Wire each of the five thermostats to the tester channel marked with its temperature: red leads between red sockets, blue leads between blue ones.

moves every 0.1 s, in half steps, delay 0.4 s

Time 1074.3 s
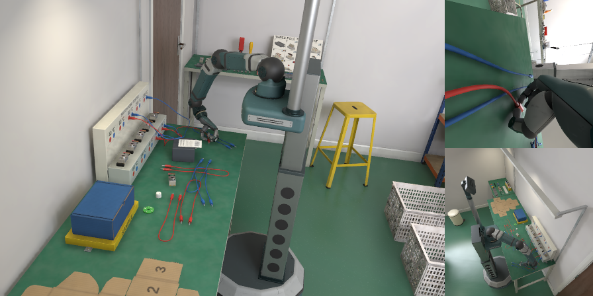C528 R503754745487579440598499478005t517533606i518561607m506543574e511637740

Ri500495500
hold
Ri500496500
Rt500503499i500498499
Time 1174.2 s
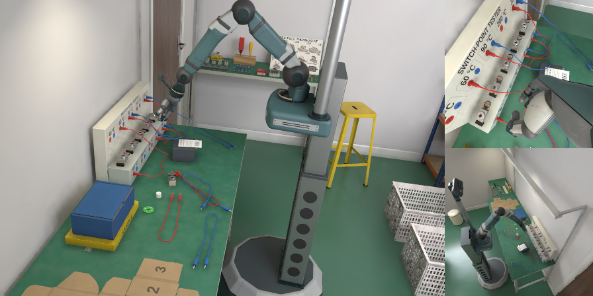C528 R444690664446565446512569572013t517527607i517566608m506544574e526568669

hold
R518514484501494502500
R539528464502484503500
R560544444507470507500
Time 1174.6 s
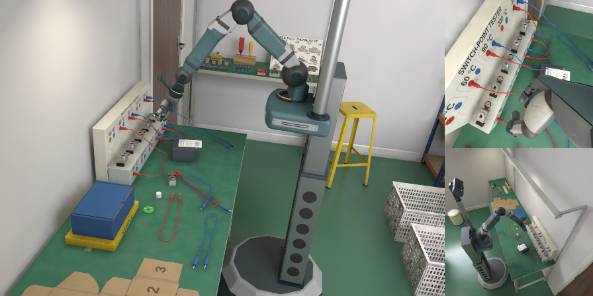C528 R443690664446565446512569572013t517527607i517566608m506544574e526568669

R569552436512458511500
R579560425517446516500
R583562421520438521500
R583564418522432524500
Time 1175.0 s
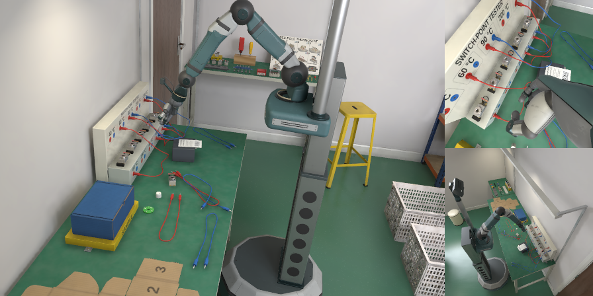C528 R448693659449565444506568573013t517527607i517566608m506544574e526568668

R583562418525432525500
R580560417526432526500
R579558418524432527500
R579558418525432529500
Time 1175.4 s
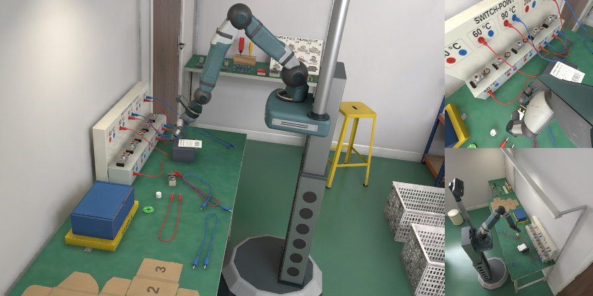C528 R465706644465568435468557576013t517527607i517566608m506544574e523571661

R580558417525432529500
R582560416523432530500
R583562413521434530500
R576562422517442527500
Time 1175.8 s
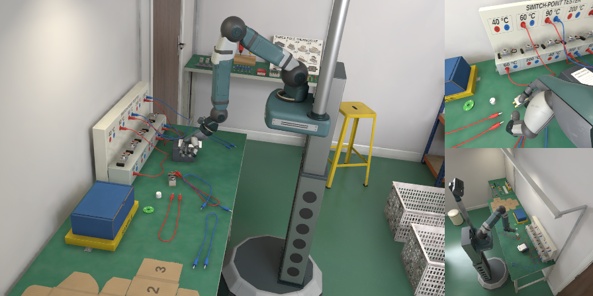C528 R481719628484575436426534558013t517527607i517566608m506544574e518582650

R563564435514454522500
R539564460507472512500
R516560481
R504538495498498501500
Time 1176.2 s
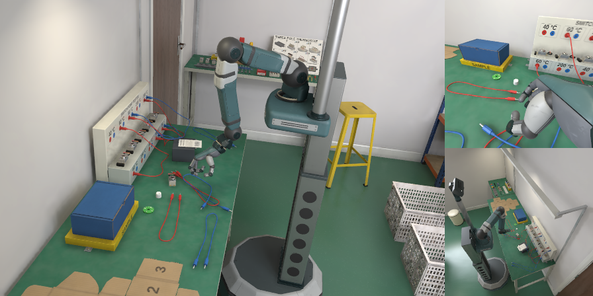C528 R498731612496583445402508520013t517527607i517566608m506544574e516598634

R502516499
hold
hold
R492514484500498500500
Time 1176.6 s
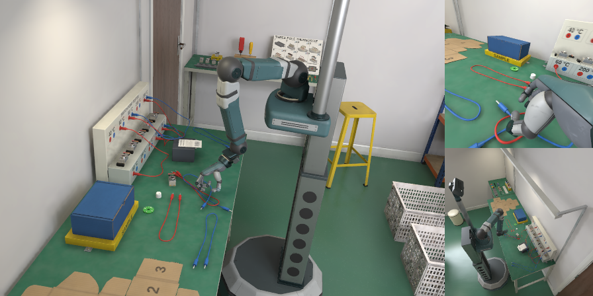C528 R505744605498586449400500503013t517527607i517566608m506544574e517613623

R487528468500494500500
R486538459500492500500
R486538462500494500500
R489536474500496500500
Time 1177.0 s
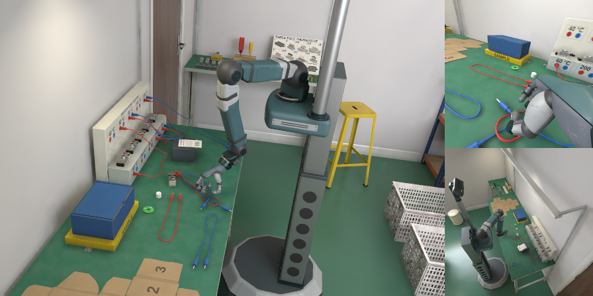C528 R505745605498586448400500503013t517527607i517566608m506544574e517616623

R494532487
R498520497
hold
hold
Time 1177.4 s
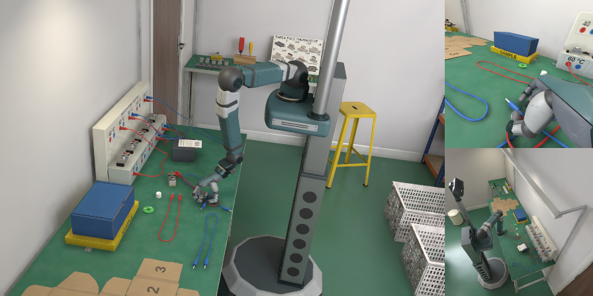C528 R502753597500586448400500499013t517527607i517566608m506544574e518622620

Rt500504500i501495500
hold
hold
Rt499499500i500495500
Ri500495500
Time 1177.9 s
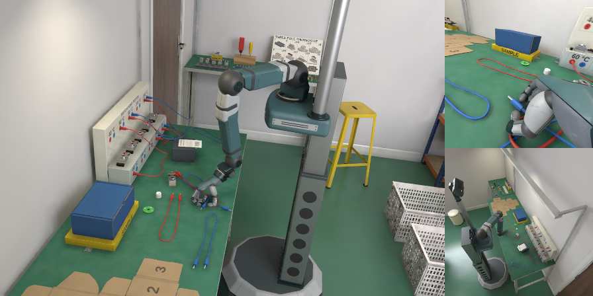C528 R502755596501586448400500498013t518527606i517566608m506544574e519625619

hold
R498504501i501495501
Ri501495501
hold
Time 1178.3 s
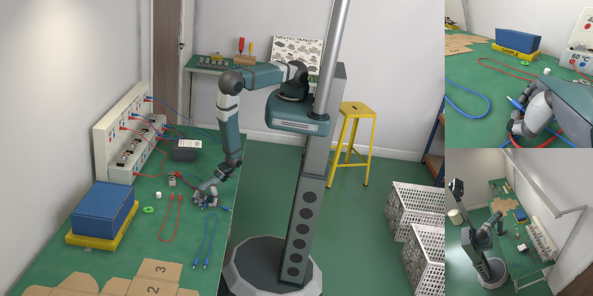C528 R502755596501586448400500498009t518528606i518561608m506544574e519625619

Ri500495500
Rt500500501i500495499
Rt501505499i501495497m500500499
Rt501512496i502490493m500500497
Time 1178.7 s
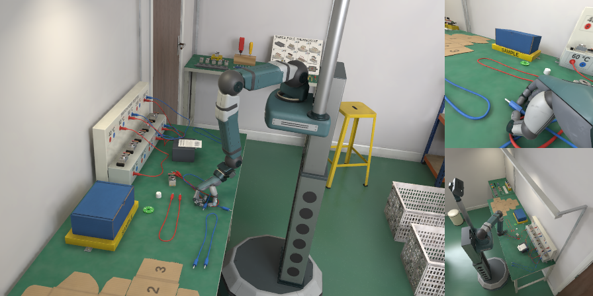C528 R502755596501586448400500498008t517527606i519555608m506544574e519625619

Rt502517493i503486489
Rt501516493i503485489m500500497
R496498500t501515492i503483488m500500497
R498492501t501515492m500500497
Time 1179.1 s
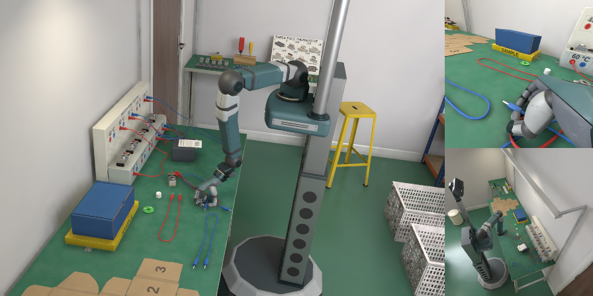C528 R502755596501586448400500498005t517527606i519552608m506544574e519625619

R498482501i504482487m500500497
R500474500t501511494i503484490m500500497
R500470500t500507496i502488493m500500497
R500472500t500506496m500500497
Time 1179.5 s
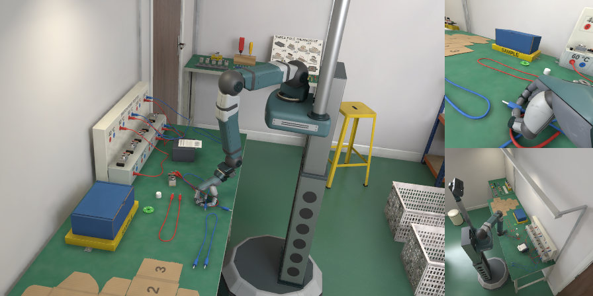C528 R502755596501586448400500498001t518532607i519553609m507544570e519625619

R500482500m500500497
hold
hold
Rm500501499
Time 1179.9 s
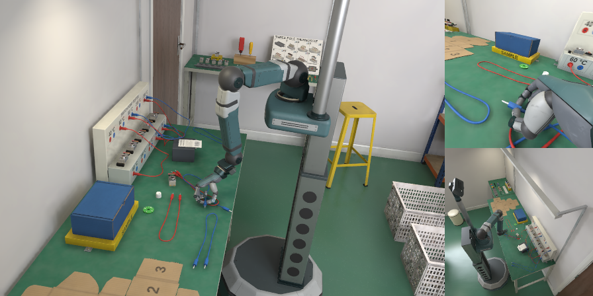C528 R502751596501586448400500498001t518533607i519554610m507544566e519620619

hold
R501496502t501508495i501487491
R498482508500502500500t502512492i502483488
R496466517499506498500
R492450526497512495500
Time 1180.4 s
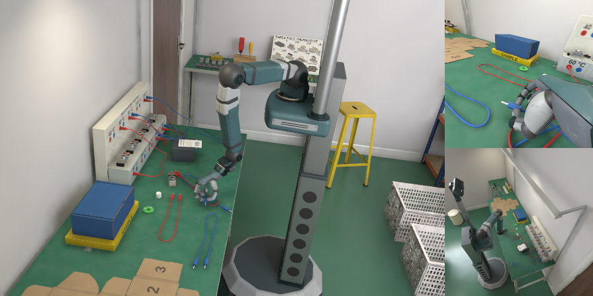C528 R502748596501586448400500498001t517533607i520554610m507545563e519618619

R491438531495516491500
R488424538493522488500
R487412543491528485500t502514492i504482487
R486402549488532481500t502517489i505479484
